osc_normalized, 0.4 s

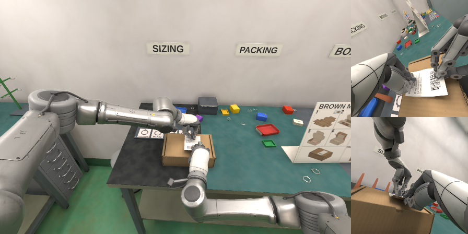R 618 -1 913, 81 10 -57, 58 -24 78, 0, tips 17 42 134, 26 53 135, 7 56 135, -11 46 60. L 706 15 906, 7 -12 -99, -50 85 -14, 0, tips 18 -44 132, 26 -53 135, 7 -53 134, -11 -45 65. Base. Head 9 37. Camera 143 13 1448, 79 12 -60, 15 -99 0

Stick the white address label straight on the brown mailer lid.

[-0.003, 0.002, 0.003, 0.000, 0.000, 0.000, 1.00, 0.000, 0.000, 0.000, 0.000, 0.000, 0.000, 0.000, 0.000, 0.000, 0.000, 0.000, 0.000, -0.089, -0.008, -0.036, 0.000, 0.000, 0.000, 1.00, 0.050, -0.230, -0.126, -0.042, 0.125, -0.063, -0.013, 0.109, -0.073, 0.000, 0.000, -0.007, 0.000, 0.000, 0.000, 0.000, 0.000]
